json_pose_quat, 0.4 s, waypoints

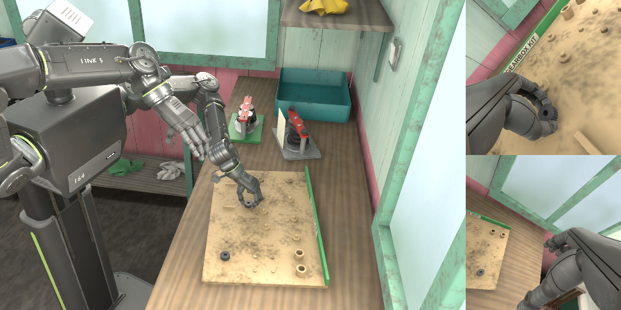R 424 8 416, 0 0 -100, 100 0 0, 81, tips 13 -10 103, 18 89 104, 3 90 105, -11 90 102, -24 88 86. L 450 293 27, 0 0 -100, -98 -18 0, 21, tips 13 -22 104, 20 -56 105, 6 -56 105, -8 -34 49, -18 -34 45. Base. Camera 836 -567 883, -38 73 -57, 89 46 0
{"right": {"position": [0.424, 0.008, 0.416], "rotation": [0.000, -0.707, -0.707, 0.002], "gripper": 0.081, "thumb": [0.013, -0.010, 0.103], "index": [0.018, 0.089, 0.104], "middle": [0.003, 0.090, 0.105], "ring": [-0.011, 0.090, 0.102], "little": [-0.024, 0.088, 0.086]}, "left": {"position": [0.450, 0.293, 0.027], "rotation": [0.001, 0.767, -0.642, -0.001], "gripper": 0.021, "thumb": [0.013, -0.022, 0.104], "index": [0.020, -0.056, 0.105], "middle": [0.006, -0.056, 0.105], "ring": [-0.008, -0.034, 0.049], "little": [-0.018, -0.034, 0.045]}, "base": [0.000, 0.000, 0.000]}

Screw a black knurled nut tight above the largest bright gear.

{"right": {"position": [0.425, 0.008, 0.416]}, "left": {"position": [0.447, 0.298, 0.052], "rotation": [0.001, 0.769, -0.639, -0.001], "gripper": 0.007, "thumb": [0.014, -0.035, 0.101], "index": [0.019, -0.049, 0.103], "middle": [0.005, -0.050, 0.103], "ring": [-0.008, -0.035, 0.047], "little": [-0.018, -0.035, 0.044]}}
